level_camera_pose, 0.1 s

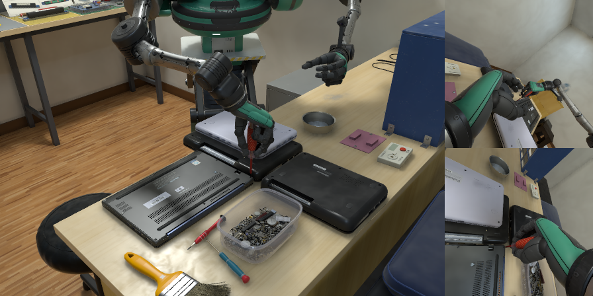R 58 485 802, -6 99 -9, 95 9 31, 9, tips 14 33 124, 24 57 126, 5 57 125, -10 43 56, -22 42 51. L 239 377 1041, -89 2 -46, -46 3 89, 42, tips 15 -18 124, 23 -75 126, 6 -75 125, -10 -40 66, -21 -39 60. Base. Camera 584, -1 51 86, 100 2 0
R515621450494599491595509531009t500500500i500500500m500500500r500500500l500500500 L560594510411502454454503589042t500500500i500500500m500500500r500500500l500500500 B500500500

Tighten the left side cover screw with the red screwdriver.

R515622450494599491595509531001t501511497i498494498m500496498
